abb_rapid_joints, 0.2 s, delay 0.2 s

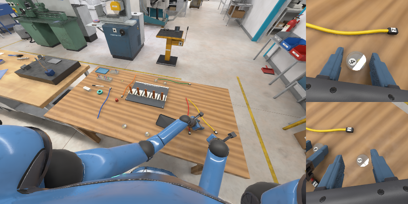R joints 14 -23 141 -18 -83 -155, 368 -358 108, 46 -43 -78, -68 -74 0, 52. L joints -45 29 61 25 -45 147, 512 -310 21, 28 -70 -66, -93 -37 0, 52. Torso joints 707. Base. Head 8 52. Camera 105 10 766, 62 8 -78, 14 -99 0
T_ROB_R: MoveAbsJ [14.2,-22.8,141.4,-17.7,-83.4,-155.0], vmax, fine, tool0;
T_ROB_R: g_MoveTo 52.4;
T_ROB_L: MoveAbsJ [-45.0,28.6,60.6,24.6,-45.3,146.7], vmax, fine, tool0;
T_ROB_L: g_MoveTo 52.5;
Set_torso [706.5];
Set_base [0.0,0.0,0.0];
Set_head [7.8,51.6];

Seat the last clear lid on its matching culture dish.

T_ROB_R: MoveAbsJ [13.6,-24.5,139.7,-18.8,-79.4,-153.0], vmax, fine, tool0;
T_ROB_L: MoveAbsJ [-45.0,27.8,64.6,23.4,-48.2,148.4], vmax, fine, tool0;
Set_base [0.1,0.1,0.0];
